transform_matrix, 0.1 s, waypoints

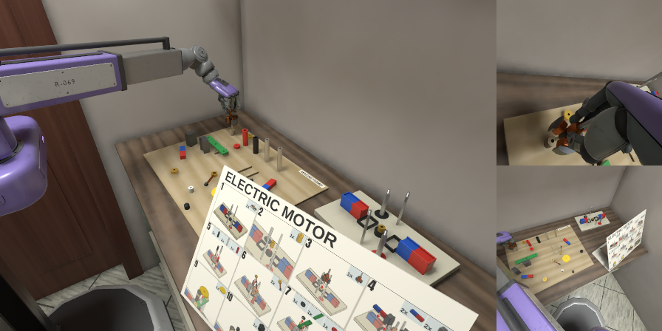R 754 204 115, 0 0 -100, 67 -74 0, 10, tips 15 36 121, 24 61 122, 6 61 123, -8 28 67, -17 30 58. Base. Camera 285 -751 584, 41 72 -57, 86 -51 -3
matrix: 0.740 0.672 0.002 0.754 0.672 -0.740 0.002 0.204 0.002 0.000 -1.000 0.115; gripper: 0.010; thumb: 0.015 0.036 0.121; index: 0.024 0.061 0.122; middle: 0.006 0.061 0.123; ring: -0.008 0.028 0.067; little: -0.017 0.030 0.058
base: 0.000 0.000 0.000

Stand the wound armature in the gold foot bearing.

matrix: 0.740 0.673 0.004 0.755 0.673 -0.740 -0.004 0.182 0.000 0.006 -1.000 0.151; gripper: 0.000; thumb: 0.016 0.053 0.114; index: 0.022 0.053 0.120; middle: 0.006 0.052 0.119; ring: -0.008 0.028 0.065; little: -0.016 0.030 0.058
base: 0.001 -0.001 0.000
